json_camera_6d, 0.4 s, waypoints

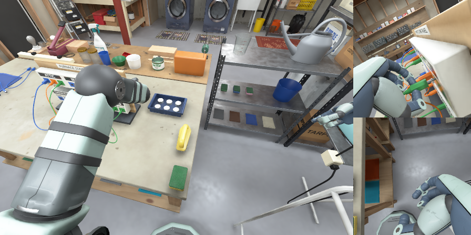R 397 12 427, -81 43 40, 47 8 88, 20, tips 14 17 90, 14 62 91, 5 37 63, -8 34 55. L -324 -111 713, -31 15 94, 91 35 24, 2, tips 14 -27 90, 17 -47 92, 6 -38 53, -9 -36 47. Base. Head 10 49. Camera 678, 0 -66 -75
{"right": {"position": [0.397, 0.012, 0.427], "rotation": [-0.341, -0.901, 0.268, 0.472, 0.083, 0.878], "gripper": 0.020, "thumb": [0.014, 0.017, 0.090], "index": [0.014, 0.062, 0.091], "middle": [0.005, 0.037, 0.063], "ring": [-0.008, 0.034, 0.055]}, "left": {"position": [-0.324, -0.111, 0.713], "rotation": [0.291, -0.926, 0.242, 0.905, 0.348, 0.244], "gripper": 0.002, "thumb": [0.014, -0.027, 0.090], "index": [0.017, -0.047, 0.092], "middle": [0.006, -0.038, 0.053], "ring": [-0.009, -0.036, 0.047]}, "base": [0.000, 0.000, 0.000], "head": [0.168, 0.851]}

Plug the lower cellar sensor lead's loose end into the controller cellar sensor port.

{"right": {"position": [0.397, 0.013, 0.427], "rotation": [-0.341, -0.901, 0.268, 0.471, 0.083, 0.878], "gripper": 0.020, "thumb": [0.014, 0.017, 0.090], "index": [0.014, 0.062, 0.091], "middle": [0.005, 0.037, 0.063], "ring": [-0.008, 0.034, 0.055]}, "left": {"position": [-0.324, -0.108, 0.712], "rotation": [0.253, -0.950, 0.183, 0.913, 0.297, 0.278], "gripper": 0.000, "thumb": [0.016, -0.032, 0.089], "index": [0.016, -0.042, 0.090], "middle": [0.006, -0.038, 0.052], "ring": [-0.009, -0.036, 0.047]}, "base": [0.000, 0.000, 0.000], "head": [0.167, 0.851]}
